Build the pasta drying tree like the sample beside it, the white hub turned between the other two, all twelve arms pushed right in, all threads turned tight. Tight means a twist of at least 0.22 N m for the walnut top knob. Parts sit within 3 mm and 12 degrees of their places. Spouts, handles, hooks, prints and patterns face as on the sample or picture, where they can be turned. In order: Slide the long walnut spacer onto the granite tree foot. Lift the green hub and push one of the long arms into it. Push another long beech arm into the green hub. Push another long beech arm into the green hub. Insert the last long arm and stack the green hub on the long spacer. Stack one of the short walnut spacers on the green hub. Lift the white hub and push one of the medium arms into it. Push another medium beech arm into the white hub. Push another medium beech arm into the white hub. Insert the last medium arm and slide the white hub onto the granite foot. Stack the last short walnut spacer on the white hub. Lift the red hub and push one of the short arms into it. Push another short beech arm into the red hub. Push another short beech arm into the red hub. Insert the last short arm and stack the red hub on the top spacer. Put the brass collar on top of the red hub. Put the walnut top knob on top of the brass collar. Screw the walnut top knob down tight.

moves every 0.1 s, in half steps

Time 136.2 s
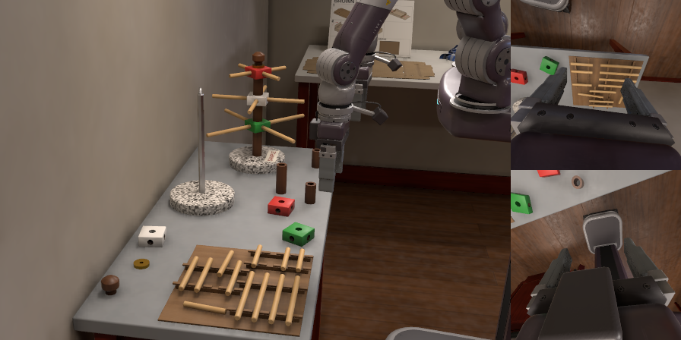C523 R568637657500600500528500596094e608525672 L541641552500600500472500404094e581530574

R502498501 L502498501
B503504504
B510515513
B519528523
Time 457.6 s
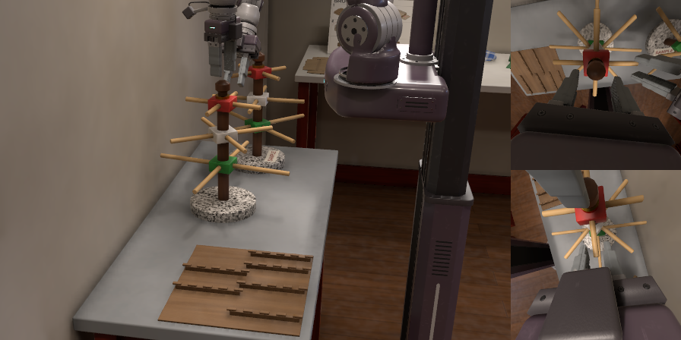C523 R487619666484582445404499527028e526510687 L481607643500600500547500588056e523507607

R507442528 L503478499
R509438531
R509450524
R507466516 L501498498
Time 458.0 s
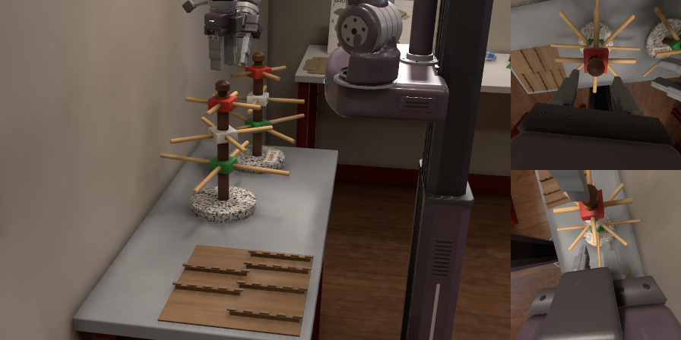C523 R488607672485582445403500526028e534504688 L481604643500600500547500588056e524506607

R503482507
hold
hold
hold
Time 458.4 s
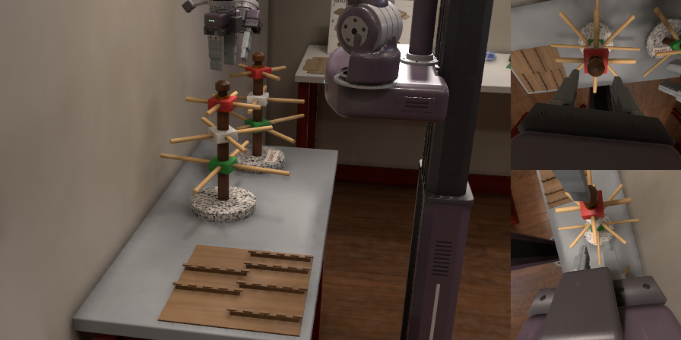C523 R488605673485582445403500525028e535503688 L481604643500600500547500588056e524506607

hold
hold
hold
hold
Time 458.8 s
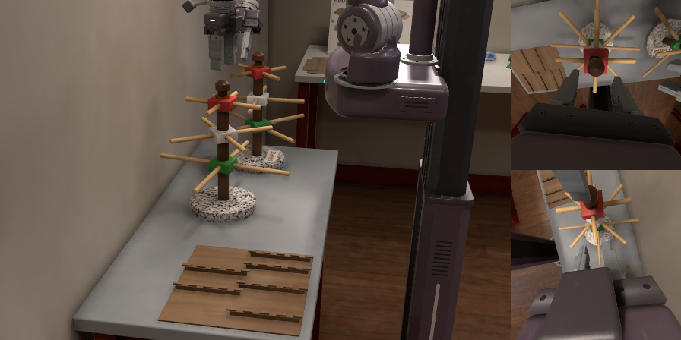C523 R488605673485582445403500525028e535503688 L481604643500600500547500588056e524506607

hold
hold
hold
hold
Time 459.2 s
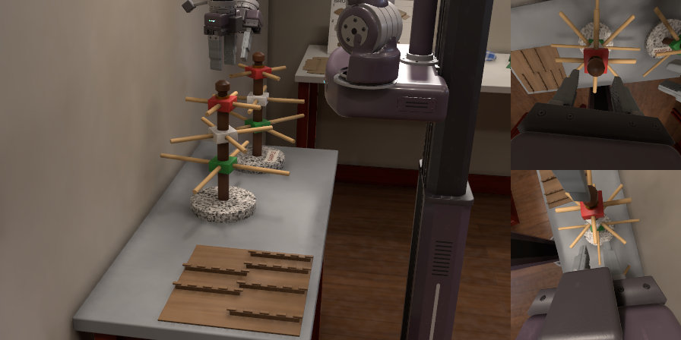C523 R488605673485582445403500525028e535503688 L481604643500600500547500588056e524506607

done
